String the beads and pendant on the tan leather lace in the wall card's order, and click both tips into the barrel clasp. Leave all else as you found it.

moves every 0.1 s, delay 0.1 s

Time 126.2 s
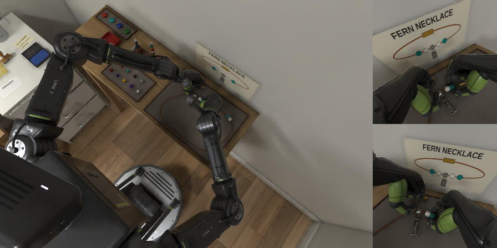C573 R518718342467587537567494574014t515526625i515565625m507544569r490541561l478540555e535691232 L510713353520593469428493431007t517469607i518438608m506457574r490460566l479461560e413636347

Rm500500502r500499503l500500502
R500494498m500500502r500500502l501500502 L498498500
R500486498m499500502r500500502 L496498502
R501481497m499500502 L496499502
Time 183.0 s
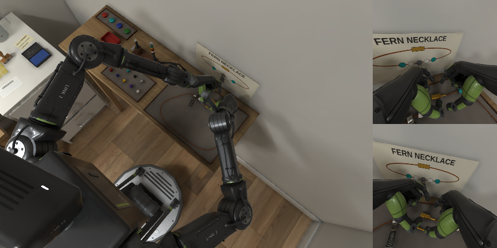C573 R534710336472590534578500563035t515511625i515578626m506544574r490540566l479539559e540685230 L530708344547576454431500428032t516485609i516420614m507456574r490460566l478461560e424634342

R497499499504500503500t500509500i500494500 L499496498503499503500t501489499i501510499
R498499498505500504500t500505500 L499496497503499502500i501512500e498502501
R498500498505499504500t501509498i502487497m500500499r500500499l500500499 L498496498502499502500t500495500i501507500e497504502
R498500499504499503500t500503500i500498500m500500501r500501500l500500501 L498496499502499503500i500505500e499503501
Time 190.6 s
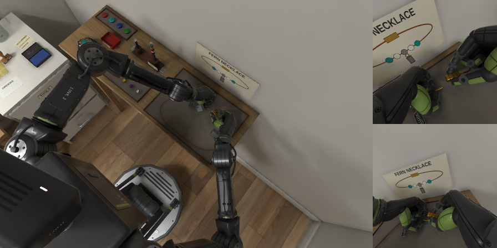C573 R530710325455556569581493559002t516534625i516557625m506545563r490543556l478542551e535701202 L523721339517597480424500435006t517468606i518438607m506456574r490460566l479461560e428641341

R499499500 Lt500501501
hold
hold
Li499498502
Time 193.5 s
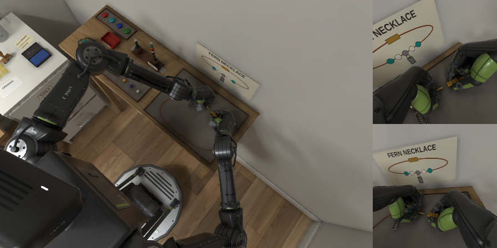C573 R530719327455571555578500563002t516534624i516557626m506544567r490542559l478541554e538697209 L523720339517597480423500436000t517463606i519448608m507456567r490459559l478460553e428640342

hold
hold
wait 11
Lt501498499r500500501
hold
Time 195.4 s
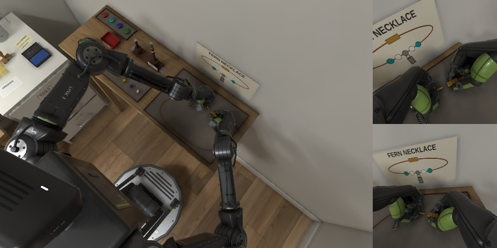C573 R530719327455571555578500563002t516534624i516557626m506544567r490542559l478541554e538697209 L523720339517597480423500436000t518463606i519448608m507456567r490459560l478460553e428640342

hold
hold
hold
hold
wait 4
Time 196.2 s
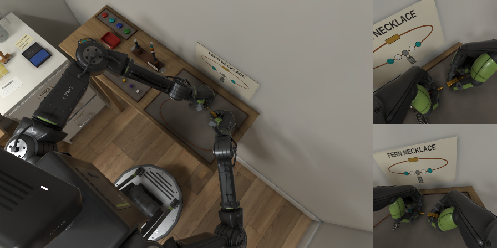C573 R530719327455571555578500563002t516534624i516557626m506544567r490542559l478541554e538697209 L523720339517597480423500436000t518463606i519448608m507456567r490459560l478460553e428640342

hold
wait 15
Li501503498
hold
hold
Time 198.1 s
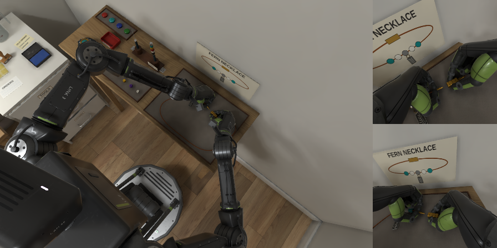C573 R530719327455571555578500563002t516534624i516557626m506544567r490542559l478541554e538697209 L523720339517597480423500436000t518463606i519448608m507456567r490459560l478460553e428640342

L499499499499500499500
Rt500510498i502490497m500500499r500500499 L499499498497500497500t501496499i501505497r500499499
Rt500511497i502489496m500500498r500500498l501500499 L499499496494499495500t501495498m500500498r500499498l500499499
Rm500500497r500501498l500501498 L500499495493499494500r500499498
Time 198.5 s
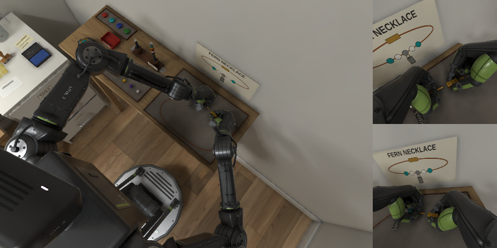C573 R530719327455571555578500563002t516534624i516557626m507544567r490542559l478541554e538697209 L523720339518596478423500436000t518463606i520448608m507456567r490459559l478460553e427641342

Rt500511497r500501498 L500500496493499494500i500506497m500500497r500499498l500499498
Rm500500498 L500500497495499496500m500499498r500499498
L499499499
Rt500512496i502488496
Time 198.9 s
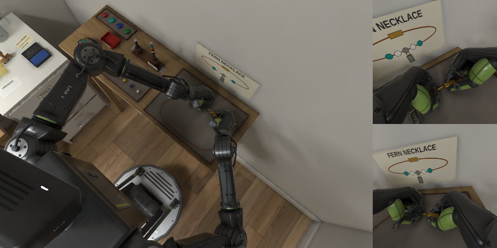C573 R530719327455571555578500563002t516534625i516556626m507545563r490543557l478542552e538697209 L524721337526592469424500435000t518463607i519448608m507455563r490457557l478458551e423644344

Rt500511497i502489497r500500499l500500499
hold
Ri501489496
hold
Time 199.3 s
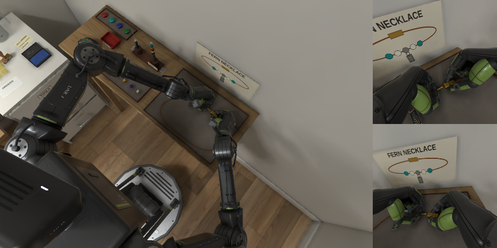C573 R530719327455571555578500563002t516534625i517557626m507545563r490543556l478542551e538697209 L524720337526592469424500435000t518463607i519449608m507455563r490457556l478458551e423644344

hold
R499500499
hold
hold
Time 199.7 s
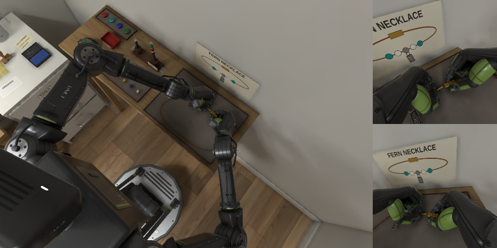C573 R530719327455571555578500563001t516534625i516557626m507545563r490543556l478542551e538697209 L524720337526592469424500435000t518463607i519449608m507455563r490457556l478458551e423644344

Rt500514495i502486494l501500500 L499499499502501502500
Rt501517494i503484493 L499499499505502504500
Rt501519494i503482493 L499498499506503505500e512489494
Rt501520493i504480492 L499498500505503505500
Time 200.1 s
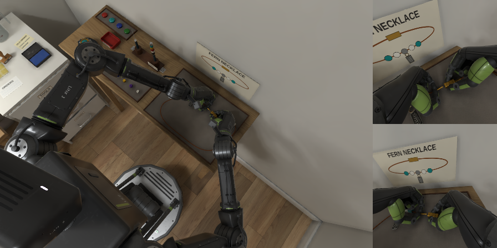C573 R530719327455571555578500563001t516535625i516556625m507545563r490543556l478542551e538697209 L523721337521594474423499437000t518463607i519449608m507455563r490457556l478458551e426641342

Rt501522491i504478490 L499498500503502503500
L499499500
hold
Rt501522492
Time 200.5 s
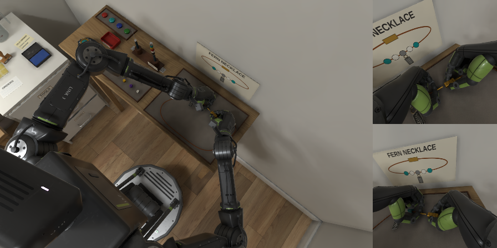C573 R530719327455571555578500563000t516535624i517556626m507545563r490543556l478542551e538697209 L523720337518595476422499438000t518463607i519449608m507455563r490457556l478458551e427640342

hold
hold
L500499497
L501499496
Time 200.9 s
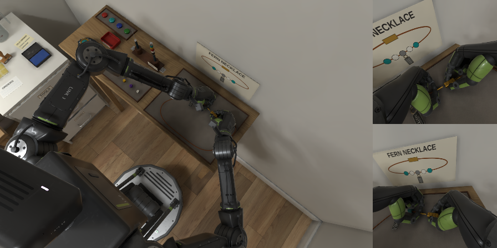C573 R530719327455571555578500563001t516535624i518556626m507545563r490543556l478542551e538697209 L524720337518595476422499438000t518463607i519449608m507455563r490457556l478458551e428640342

L501499496
L501499497
hold
L500498498
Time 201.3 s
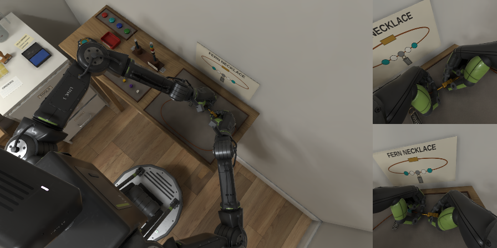C573 R530719326455571555578500563001t516535624i518556626m507545563r490543556l478542551e538697209 L524720336518595476422499438000t518463607i519449608m507455563r490457556l478458551e428640341

hold
L500499499t500493497i501506496
L500500498t501492496i502507495
L499501498t501491495i502508494
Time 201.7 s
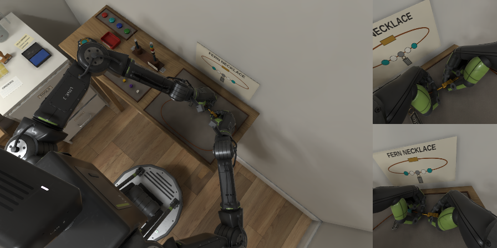C573 R530719326455571555578500563001t516535624i518556626m507545563r490543556l478542551e538697209 L525720336518595476422499438000t518463607i519448608m507455563r490457556l478458551e428640341

L499499497t501493496i500507494
Lt502492496i499509494
L500498498t502495498i501505496m500500499
L501499498t502494498i501506496
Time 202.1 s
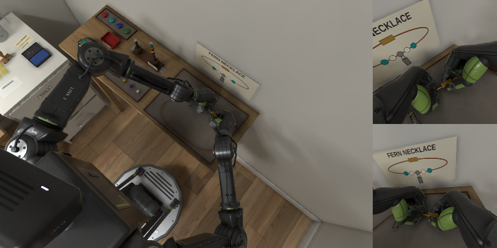C573 R530719326455571555578500563000t516535624i518556626m507545563r490543556l478542551e538697209 L525720335518595476422499438000t517462606i519448608m507455563r490457556l478458551e429640341

L502499497t502493497i501507495
Rt503522492 L502499496t503492496i502509494
Lt503491495
Lt503489495i502510493
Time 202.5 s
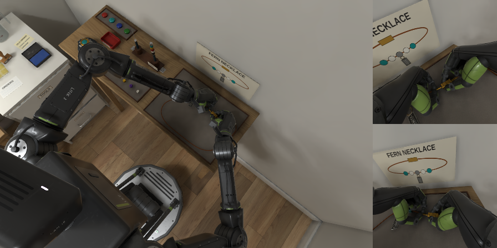C573 R531719326455571555578500563001t516535624i518556626m507545563r490543556l478542551e538697208 L525721335518595476422499438000t517462606i519448608m507455562r490457556l478458551e429641341

Lt503489494i502511492
Li502511492
hold
hold
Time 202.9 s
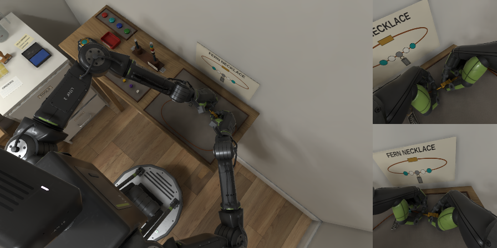C573 R531719326455571555578500563001t516535624i518556626m507545563r490543556l478542551e538697208 L525721335518595476422499438000t517462606i520448608m507455562r490457556l478458551e429641341

hold
hold
hold
L498498500
L496498502
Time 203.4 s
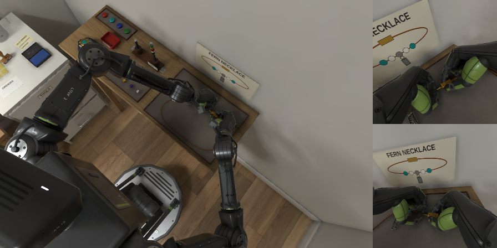C573 R531719326455571555578500563001t516535624i518556626m507545563r490543556l478542551e538697208 L525721335518595476422499438000t517462606i520448608m507455562r490457556l478458551e429641341

L495498504
L495499505t503493497i501508495
L496499503t502496498i500506496
Li500506496
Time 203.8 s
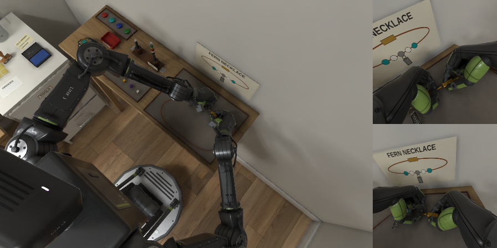C573 R531719326455571555578500563001t516535624i518556626m507545563r490543556l478542551e538697209 L524720336518595476422499438000t518462606i520448608m507455562r490457556l478458551e428640342

hold
Li501505496
hold
hold
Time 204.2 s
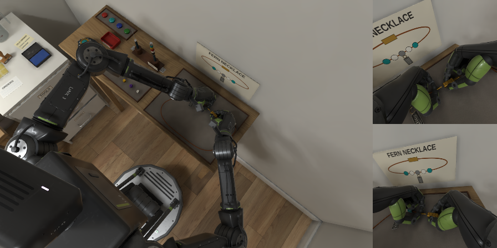C573 R530719326455571555578500563001t517535625i518556626m507545563r490543556l478542551e538697209 L524720337518595476422499438000t518463606i519448608m507455562r490457556l478458551e427640342

L499500498503498502500
Rt503519493i502482492 L499500497505496504500
Rt503521492i502480491 L499499497504497503500
Rt503519493i501481492m500501499
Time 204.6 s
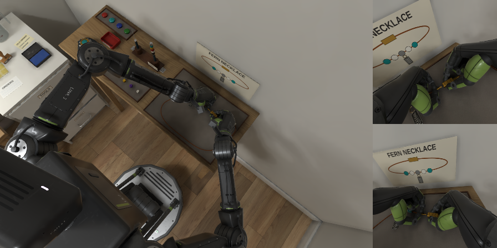C573 R530719327455571555578500563001t517535625i518556626m507545563r490543556l478542551e538697209 L524721336516597480423499436000t518463606i519448608m507455562r490457556l478458551e429640341

Rt502513496i499487495
Rt502511497i501490497
Rt499513496i502487496
Rt499511496i502489496
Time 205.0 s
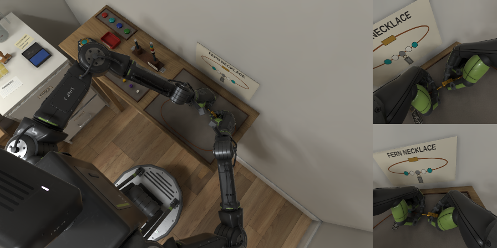C573 R530719327455571555578500563002t518534625i516556626m507545562r490543556l478542551e538697209 L523721336515597481424499435000t518463606i519448608m507455562r490457556l478458551e430639340

Rt499513496i502487495
Rt500515495i503485494
Rt499512496i501489496
Rt500514496i502487496
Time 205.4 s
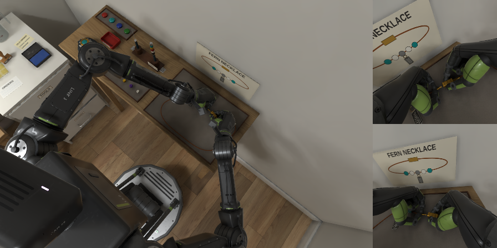C573 R530719327455571555578500563002t517534625i517556626m507545562r490543556l478542551e538697209 L524721336515597481424499435000t518463606i519448608m507455562r490457556l478458551e430640340

Rt499512496i501489496
Rt500515496i502486495
Rt500517495i503484494
Rt500519494i503483493
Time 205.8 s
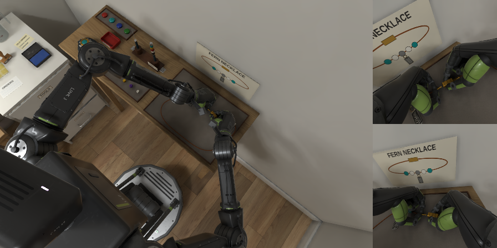C573 R530719327455571555578500563002t516534625i516556626m507545562r490543556l478542551e538697209 L523721336515597481424499435000t519463606i519448608m507455562r490457556l478458551e430640340

Rt501520493i504480492
Rt501522492i504478491
Rt501523491i504478490
hold
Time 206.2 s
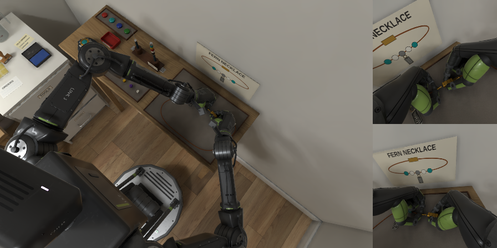C573 R530719327455571555578500563001t516534625i516556626m507545562r490543556l478542551e538697209 L523721336515597481424499435000t519463606i519448608m507455562r490457556l478458551e430640340

hold
L500499499
L500499498
L501499498
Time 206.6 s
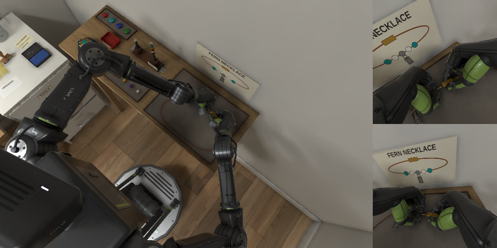C573 R530719326455571555578500563001t516535625i518556626m507545562r490543556l478542551e538697209 L524721336515597481424499435000t519463606i519448608m507455562r490457556l478458551e430640340

L501499497
L500498498
L500498498t499496499i501506496
hold
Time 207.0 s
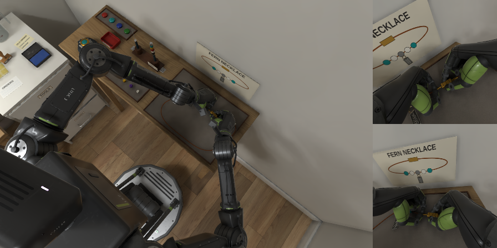C573 R530719326455571555578500563001t516535625i518556626m507545562r490543556l478542551e538697209 L524721335515597481424499435000t519463606i519448608m507455562r490457556l478458551e431640340

L500499499
L500500499
L499500498
Rt502523491
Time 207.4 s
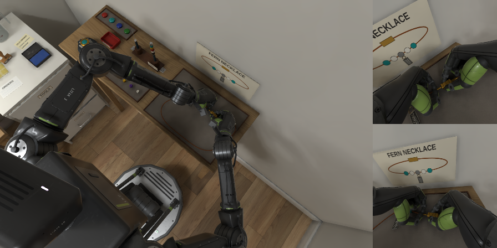C573 R530719326455571555578500563001t516535625i518556626m507545562r490543556l478542551e538697209 L525721335515597481424499435000t518463606i519448608m507455562r490457556l478458551e431640340

L499499498t501494498i502507495
L500498498t501493497i502509494
L501498497
L501499497
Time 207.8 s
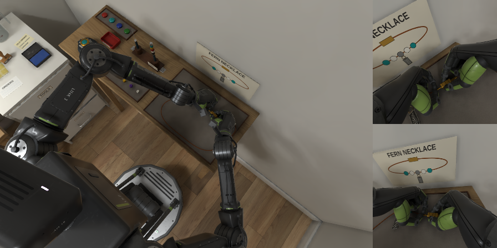C573 R530719326455571555578500563001t517535625i518556626m507545562r490543556l478542551e538697209 L525721335515597481424499435000t518463607i521448608m507455562r490457556l478458551e431640340

L501499497t501490494
Rt502521492i502480491 L500499498t500494496i500503499
Rt502519493i501482492 Lt500494497e503497498
Rt502521492i502480491
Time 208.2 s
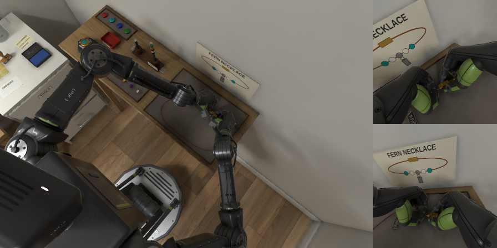C573 R530719326455571555578500563001t517535625i517556626m507545562r490543556l478542551e538697209 L525720334515597481424499435000t518461606i520451606m507455562r490457556l478458551e432640339

Ri504480492 Lt501494497i501504498
Rt501514496i499486495 Lt501492496i501505497
Rt500513495 Lt501491496i501506497
Rt501515495i494484493 Lt501490495i501507496
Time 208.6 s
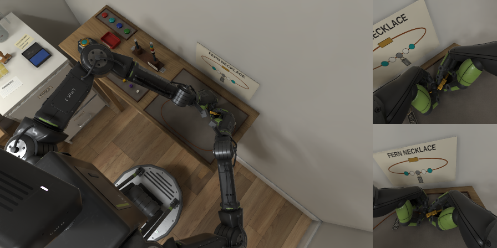C573 R530719327455571555578500563000t515536624i520557627m507545562r490543556l478542551e538697209 L525720334515597481424499435000t518461606i520451607m507455562r490457556l478458551e432639339

Rt501517494i502480492 Lt501489494i501508495
Rt502520493i504478491 Lt501491495m500500501
Rt502522492i504476490 Lt501495497i500505497m500500502
Lt501496498i500504498m500500503r500501501l501500501
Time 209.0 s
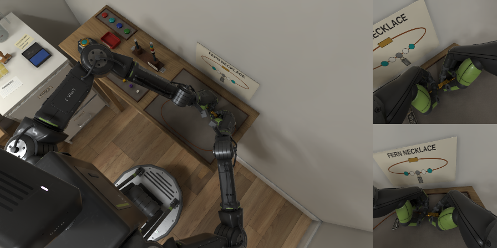C573 R530719327455571555578500563001t515536624i516557626m507545562r490543556l478542551e538697209 L525720334515597481424499435000t517460606i520450607m507455562r490457556l478458551e432639339

Li500503498r500501502
Lt501495497m500500501r500500501
Lt501494497i501504498
Lt501493496i501505497
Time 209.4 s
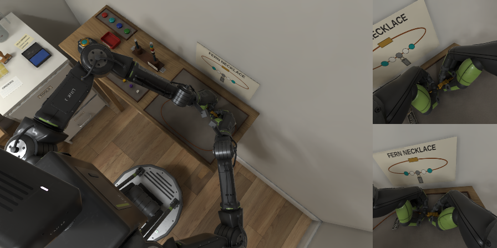C573 R530719327455571555578500563000t516536624i519557627m507545562r490543556l478542551e538697209 L525720334515597481424499435000t517460606i519450607m507455565r490458558l479459552e432639339

Li501506497
Lt501492496
Lt501493497i501505497m500500499r500500499
Rt503522491 Lt501495497i501504498m500500498l500500499
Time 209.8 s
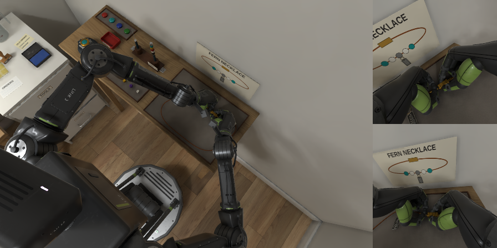C573 R530719327455571555578500563000t516536624i519557627m507545562r490543556l478542551e538697209 L525720334515597481424499435000t517460606i519450607m507455565r490457558l479459552e432639339

Lt501496498m500500499
Lt501499499i500500499m500500502r500501502l500500501
Lt500504500i499493501m500501507r500501504l501502505
Lt500507501i498489501m499501508r500502508l501502507
